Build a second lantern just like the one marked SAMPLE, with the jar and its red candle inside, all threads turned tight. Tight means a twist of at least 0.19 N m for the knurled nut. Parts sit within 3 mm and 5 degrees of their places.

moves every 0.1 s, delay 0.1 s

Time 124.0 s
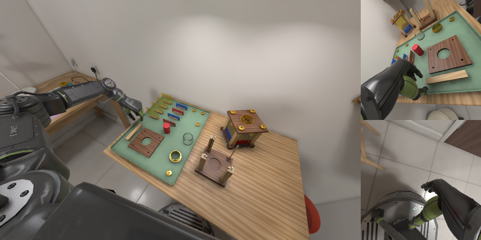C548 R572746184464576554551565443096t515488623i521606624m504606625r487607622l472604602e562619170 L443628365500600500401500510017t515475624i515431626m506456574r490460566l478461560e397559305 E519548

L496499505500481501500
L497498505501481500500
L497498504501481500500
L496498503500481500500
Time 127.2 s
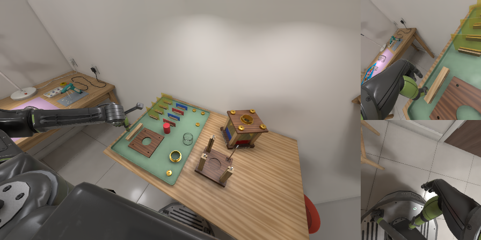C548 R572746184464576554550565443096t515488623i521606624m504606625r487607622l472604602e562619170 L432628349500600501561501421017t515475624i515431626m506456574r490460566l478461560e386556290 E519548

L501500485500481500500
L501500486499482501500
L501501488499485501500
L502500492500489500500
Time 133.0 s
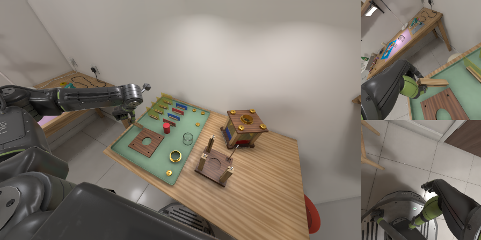C548 R571745184464576554551565443096t515488623i521606624m504606625r487607622l472604602e562619170 L441613353500600500589500455008t515470624i515439626m506456571r490459563l479461557e398552306 E519548

L514466521
L510471514
L506483507
L502494502
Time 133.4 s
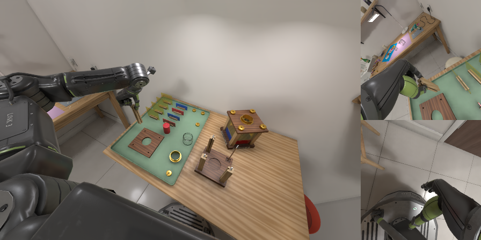C548 R571746184464576554550565443096t515488623i521606624m504606625r487607622l472604602e561619170 L447600362500600500589500455008t515470624i515439626m506456571r490459563l479461557e404548312 E519548

hold
hold
hold
Lt501493499i501507498m500500499
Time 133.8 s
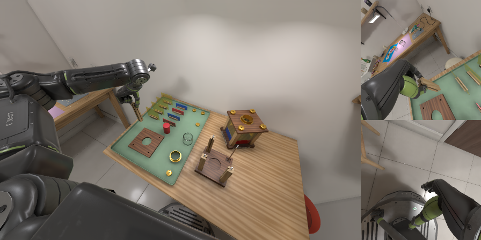C548 R571746184464576554551565443096t515488623i521606624m504606625r487607622l472604602e562619170 L447598362500600500589500455008t515470624i515439626m506456571r490459563l479461557e405548312 E519548

Lt502483495i503517493m500500498r500500499l500500499
L501499500t504471489i506528487m500500497r500500497l500499498
Lt505465484i507533482m500500497l501499498
Lm500500497r500500497l501499498
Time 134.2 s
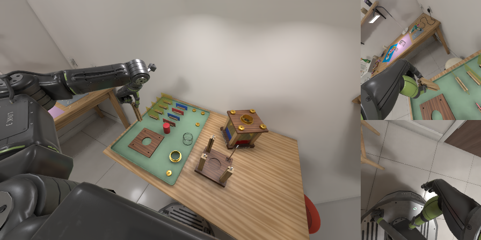C548 R571746184464576554551565443096t515488623i521606624m504606625r487607622l472604602e562619170 L447598362500600500589500455006t515470624i516441625m506456570r490459562l478460556e405548312 E519548

Lm500500497r500499497l501499498
Lt504466485i507533483m500500497l500500498
Lm500500497r500499497l500500498e502491500
Le501485499
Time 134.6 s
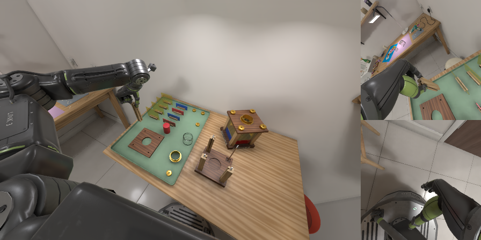C548 R571746184464576554551565443096t515488623i521606624m504606625r487607622l472604602e562619170 L447598362500600500589500455006t516469624i516441625m506456566r490459558l479459553e405548312 E519548

Lm500499498r500499498l500499498e502482499
Le503481499
Le504481499
Le505481499
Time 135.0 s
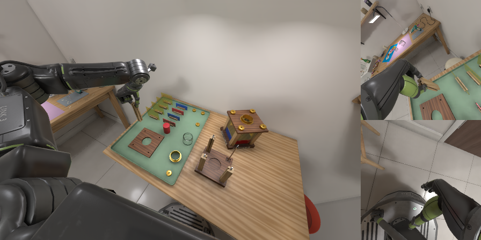C548 R571746184464576554551565443096t515488623i521606624m504606625r487607622l472604602e562619170 L447598362500600500589500455006t516469624i516441625m506455563r490458556l478458551e406540312 E519548

Le506480499
Le506482499
hold
hold
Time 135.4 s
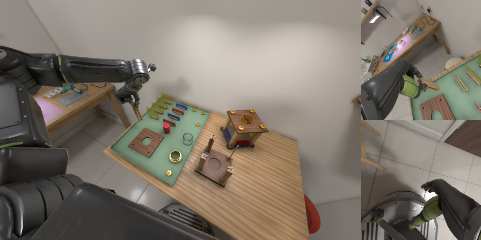C548 R571746184464576554551565443096t515488623i521606624m504606625r487607622l472604602e562619170 L447598362500600500589500455006t516469624i516441625m506455563r490458556l478458551e408532311 E519548

hold
L510496501500504500500
L523491502500508500500
L537486502500512500500e520487509
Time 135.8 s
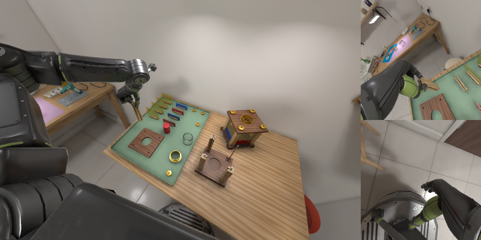C548 R572746184464576554551565443096t515488623i521606624m504606625r487607622l472604602e562619170 L449598362500600500588500453006t516469624i516441625m506455563r490458556l478458551e409531311 E519548

L546483501500516500500e525484510
L550481500500518501500
L550482498500518500500
L550484496500518500500
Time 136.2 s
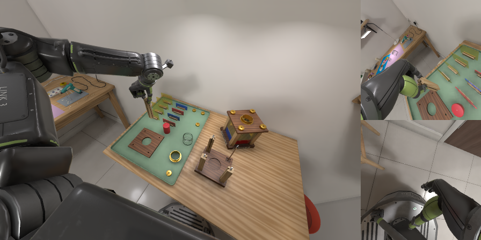C548 R571746184464576554551565443096t515488623i521606624m504606625r487607622l472604602e561619170 L467591363499600500575500434006t516469624i516441625m506455563r490458556l478458551e419525316 E519548

L549484493500518500500e527488506
L549485490500518499500e527487504
L549485488500517499500e526489504
L548486486500517500500e527490503
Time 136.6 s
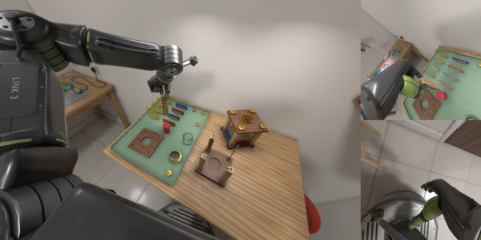C548 R571745184464576554550565443096t515488623i521606624m504606625r487607622l472604602e562619169 L489584360500600500555500416006t516469624i516441625m506455563r490458556l478458551e431520318 E519548

L548487484500518500500e527491502
L547487481500518499500e526492501
L546488479500518499500e526492500
L545489477500518500500e527492499
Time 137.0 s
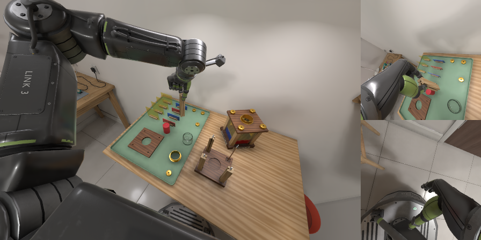C548 R571745184464576554550565443096t515488623i521606624m504606625r487607622l472604602e561619169 L510578353499600501531501405006t516469624i516441625m506455563r490458556l478458551e443516319 E519548

L544490475500518500500e526494499
L543491472500518499500e526495498
L541492471500518499500e525495497
L540492468500518499500e525495496
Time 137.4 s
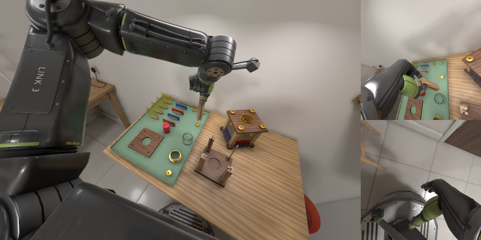C548 R571746184464576554550565443096t515488623i521606624m504606625r487607622l472604602e561619169 L529574341499600501504501400006t516469624i516441625m506455563r490458556l478458551e455513319 E519548

L538492466500518499500e525496495
L536493464500518500500e525496494
L535494463500517500500e526497493
L533496462500517499500e525498493
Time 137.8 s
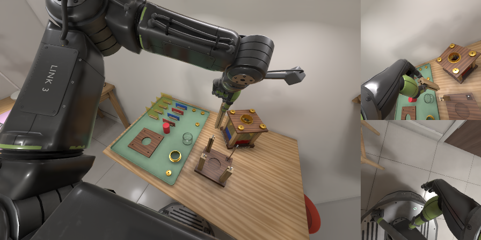C548 R571746184464576554550565443096t515488623i521606624m504606625r487607622l472604602e561619169 L546571326500600501477501403006t516469624i516441625m506455563r490458556l478458551e466511316 E519548

L530499462500517499500e523499494
L521503471499513499500e518501496
L512506484499508500500
L505505494
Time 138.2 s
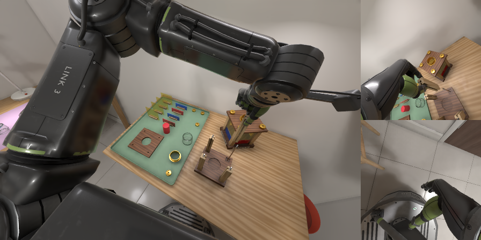C548 R571746185464576554550565443096t515488623i521606624m504606625r487607622l472604602e561619170 L559571311500600502455502411006t516469624i516441625m506455563r490458556l478458551e476511314 E519548

L500501499
L499499501500500499500
hold
hold
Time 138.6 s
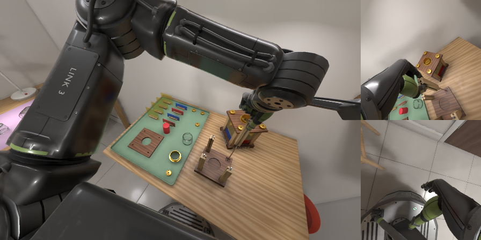C548 R571746184464576554550565443096t515488623i521606624m504606625r487607622l472604602e561619170 L561573309500600501452501412006t516469624i516441625m506455563r490458556l478458551e477511314 E519548

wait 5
L498499500
L497499501
L497499501
hold
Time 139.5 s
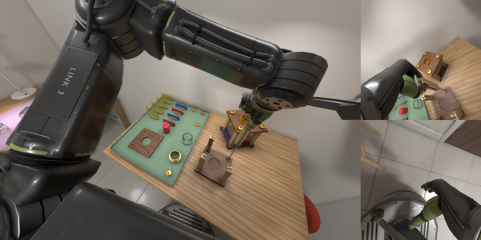C548 R571746184464576554550565443096t515488623i521606624m504606625r487607622l472604602e561619170 L560572309501600501452501412006t516469624i516441625m506455563r490458556l478458551e477511314 E519548

hold
hold
L501501498500501500500
L503502496500503500500
L502502497
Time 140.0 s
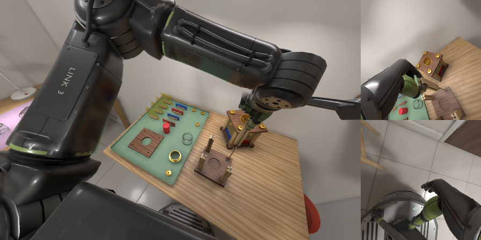C548 R571746184464576554550565443096t515488623i521606624m504606625r487607622l472604602e561619170 L560573309501600501451502413006t516469624i516441625m506455563r490458556l478458551e477511314 E519548

L500503499
L499505500
L499505500
L499504500
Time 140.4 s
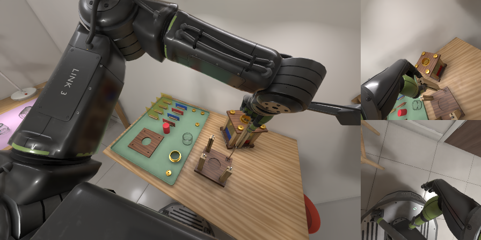C548 R571746184464576554550565443096t515488623i521606624m504606625r487607622l472604602e561619170 L561574308501600501450502414006t516469624i516441625m506455563r490458556l478458551e478512314 E519548

L499502501
L499502501
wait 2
L499498501
L499495500
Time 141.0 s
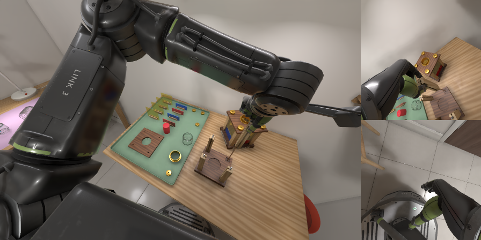C548 R571746184464576554550565443096t515488623i521606624m504606625r487607622l472604602e561619170 L561575308501600501450502414006t516469624i516441625m506455563r490458556l478458551e478513314 E519548

hold
hold
hold
L499499501
hold
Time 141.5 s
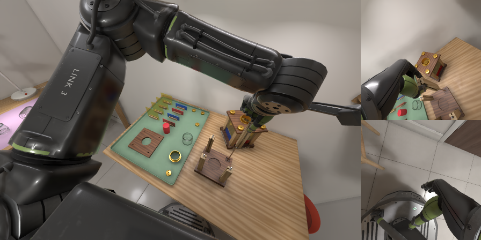C548 R571746184464576554550565443096t515488623i521606624m504606625r487607622l472604602e561619170 L561574308501600501450501414006t516469624i516441625m506455563r490458556l478458551e478512314 E519548

hold
L499497502
L499495503
L499498502
L499502501
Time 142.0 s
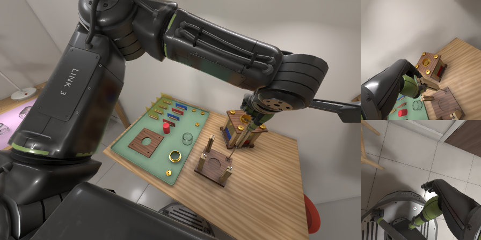C548 R571746184464576554550565443096t515488623i521606624m504606625r487607622l472604602e561619170 L561573308501600501450501414006t516469624i516441625m506455563r490458556l478458551e478512314 E519548

L499504501
L499504500
L499503500
L499502501
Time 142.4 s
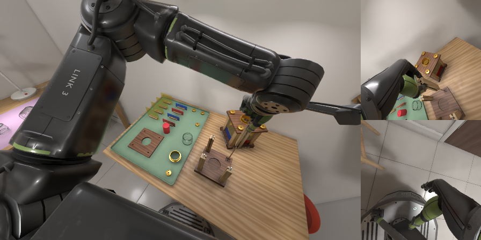C548 R571746184464576554550565443096t515488623i521606624m504606625r487607622l472604602e561619170 L561575308501600501450501414006t516469624i516441625m506455563r490458556l478458551e478513314 E519548

hold
hold
L499499500
L499499500501500500500
hold
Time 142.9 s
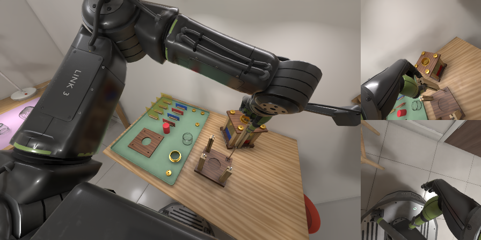C548 R571746184464576554550565443096t515488623i521606624m504606625r487607622l472604602e561619170 L561575308501600501450502414006t516469624i516441625m506455563r490458556l478458551e478513314 E519548

hold
L499501500
L499502501
L499502501
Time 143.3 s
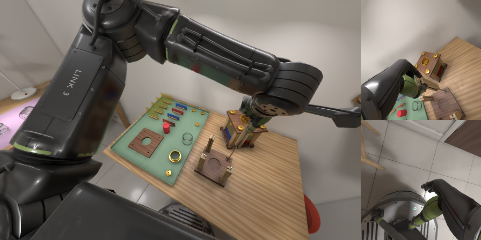C548 R571746184464576554550565443096t515488623i521606624m504606625r487607622l472604602e561619170 L561576308500600502450502414006t516469624i516441625m506455563r490458556l478458551e478513314 E519548

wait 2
L499499500
hold
L499502500
L499505501
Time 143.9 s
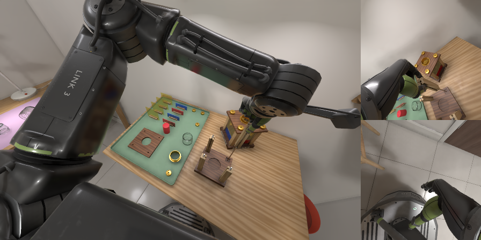C548 R571746184464576554550565443096t515488623i521606624m504606625r487607622l472604602e561619170 L562576308501600502450502414006t516469624i516441625m506455563r490458556l478458551e478513314 E519548

L499504501
hold
hold
L499511500
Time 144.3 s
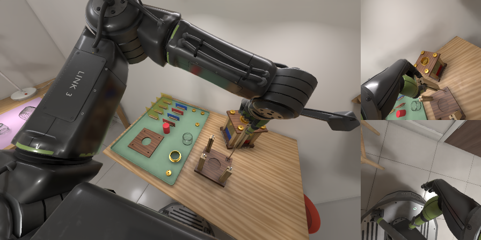C548 R571746184464576554550565443096t515488623i521606624m504606625r487607622l472604602e561619170 L562578308500600502450502414006t516469624i516441625m506455563r490458556l478458551e479514315 E519548

L499522500e504508503
L499526501e505509503
L499526501e506511503
L499525500e506512504
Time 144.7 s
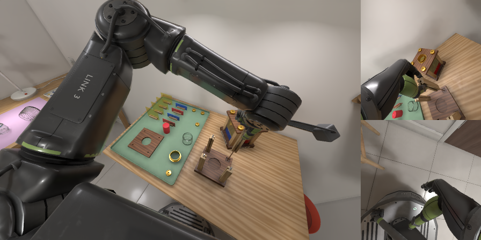C548 R571746184464576554550565443096t515488623i521606624m504606625r487607622l472604602e561619170 L562587308500600502450502414006t516469624i516441625m506455563r490458556l478458551e480517316 E519548

L499524500e506512504
L499514500e504507502
Le501502501
hold
